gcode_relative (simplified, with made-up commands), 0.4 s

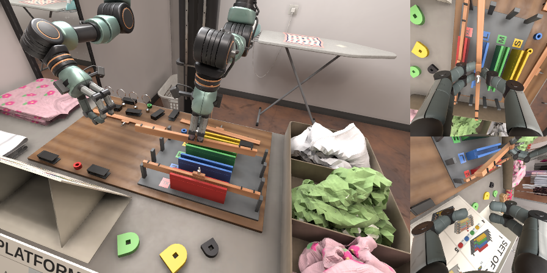R 587 -23 1052, 18 69 -71, 18 68 71, 34, tips 0 -26 129, 12 25 130, -12 25 131. L 517 206 1019, 3 -10 -99, -99 -15 -1, 4, tips 0 10 145, 12 -11 147, -12 -11 146. Base. Camera 955 336 1397, -74 -18 -64, -29 96 6

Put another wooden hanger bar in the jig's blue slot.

T1 G91 G1 X0.4 Y-0.5 Z-0.8
T2 G91 G1 X-6.7 Y26.5 Z-42.7 A5.3 B-1.0 C-7.2 S0.0
